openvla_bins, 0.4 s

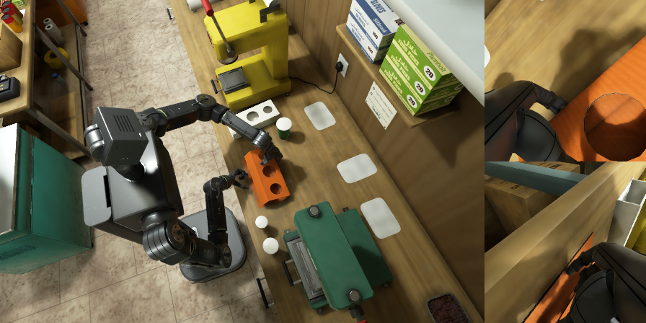R 21 92 1333, 89 27 36, -4 -75 66, 48, tips 13 -2 104, 12 80 105, 5 36 62, -9 34 56, -18 33 50. L 134 3 1329, -23 52 82, -93 14 -35, 75, tips 13 3 104, 20 -84 106, 5 -85 105, -8 -34 56, -18 -33 50. Base. Camera 1257, -12 -43 -89

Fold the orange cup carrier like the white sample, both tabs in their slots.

129 128 128 127 125 123 165 128 128 128 129 128 127 128 128 128 128 128 128 128 128 128 122 130 128 129 129 127 237 128 128 128 128 128 128 128 128 128 128 128 128 128 128 128 128 128 128
